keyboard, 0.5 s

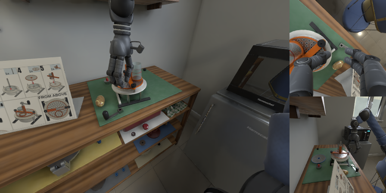R -100 210 396, -10 99 -9, -37 -12 -92, 40, tips 0 -32 177, 15 30 178, -15 31 178. Base. Camera 388, 0 61 80, 100 0 0

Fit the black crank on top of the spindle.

> a47 f47 s45 i3 q43 j11 x1
